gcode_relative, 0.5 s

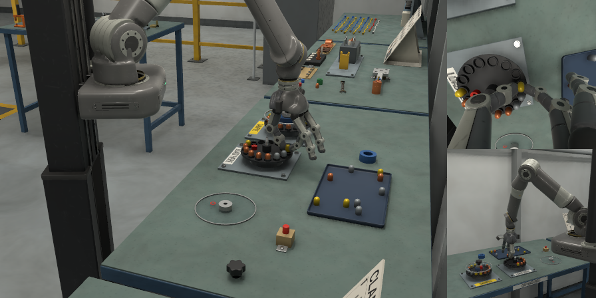R 532 52 72, 4 -3 -100, 81 -58 5, 8, tips 0 -18 175, 30 95 176, 0 14 176, -30 95 176. Base. Camera 316 -1314 666, 1 91 -41, 100 -2 0

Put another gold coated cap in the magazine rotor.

G91 G1 X-0.2 Y-0.5 Z-7.4 A0.0 B0.0 C0.0 S0.0
